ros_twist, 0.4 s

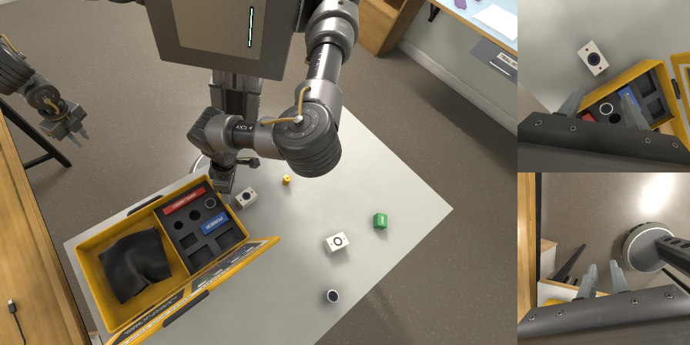R 319 -421 149, 0 0 -100, -97 25 0, 24. L 393 74 123, 10 11 -99, 100 1 10, 65. Camera 720 153 875, -48 0 -88, -15 98 9

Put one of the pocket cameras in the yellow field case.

right_twist: {linear: {x: 0.000, y: 0.000, z: 0.000}, angular: {x: 0.00, y: 0.00, z: 0.00}}
right_gripper: {position: 0.024}
left_twist: {linear: {x: -0.042, y: 0.084, z: 0.001}, angular: {x: 0.30, y: 0.04, z: -1.10}}
left_gripper: {position: 0.065}
